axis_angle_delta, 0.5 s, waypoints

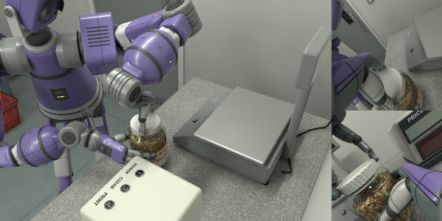R 344 282 78, -29 89 -34, 95 31 0, 96, tips 14 -18 121, 21 102 124, 4 102 125, -13 99 122. L 339 296 167, 0 1 -100, 94 -33 0, 84, tips 14 -1 125, 22 -101 126, 4 -99 126, -12 -97 122. Camera 1013 260 735, -78 11 -62, 17 98 -4

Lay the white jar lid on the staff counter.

right position: 0.0 0.0 0.0; rotation: -0.18 0.84 -0.51 0.4; gripper: 9.0; thumb: -0.2 3.0 0.4; index: -0.1 -3.4 0.1; middle: 0.0 -2.1 0.0; ring: 0.1 -0.7 0.1
left position: 0.0 0.0 -0.1; rotation: -0.01 -0.01 1.00 58.8; gripper: 6.9; thumb: 0.2 -3.8 -0.3; index: -0.1 2.1 0.3; middle: 0.0 1.3 0.0; ring: 0.0 0.1 0.0
